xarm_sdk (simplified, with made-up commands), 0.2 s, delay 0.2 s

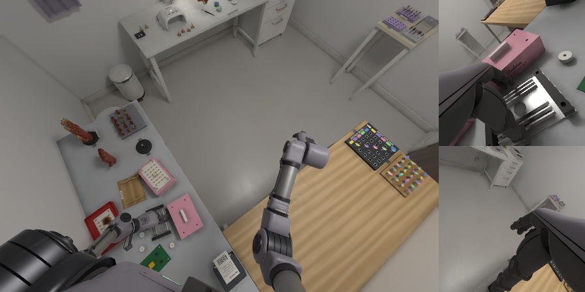R 597 -185 315, 0 0 -100, 100 0 0, 96, tips 15 -12 123, 26 105 124, 5 106 125, -16 106 122, -40 102 103. L 45 314 31, 0 0 -100, -70 71 0, 92, tips 15 7 124, 25 -101 126, 5 -100 125, -11 -40 66, -27 -37 59. Base. Camera 212 21 1052, 34 14 -93, 38 -93 0
right.set_servo_cartesian([597.3, -184.7, 314.8, 180.0, 0.0, 90.0])
right.set_gripper_position(850)
right.move_thumb(15.0, -12.0, 123.1)
right.move_index(25.9, 105.4, 124.4)
right.move_middle(5.0, 106.3, 125.3)
right.move_ring(-16.1, 106.2, 121.7)
right.move_little(-39.7, 102.0, 103.2)
left.set_servo_cartesian([44.5, 314.4, 31.1, -179.7, 0.0, -135.5])
left.set_gripper_position(816)
left.move_thumb(14.8, 6.8, 124.5)
left.move_index(25.4, -100.6, 125.7)
left.move_middle(5.0, -100.2, 125.4)
left.move_ring(-11.3, -40.1, 65.7)
left.move_little(-27.0, -37.5, 59.4)
base.move(0.0, 0.0, 0.0)

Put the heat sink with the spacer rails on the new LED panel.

right.set_servo_cartesian([597.2, -184.7, 314.7, 180.0, 0.0, 90.0])
left.set_servo_cartesian([44.8, 314.1, 18.5, -179.8, -0.1, -135.5])
left.set_gripper_position(813)
left.move_thumb(15.0, 6.4, 124.5)
left.move_ring(-11.4, -40.1, 65.8)
left.move_little(-27.2, -37.5, 58.8)
base.move(0.0, 0.1, 0.0)
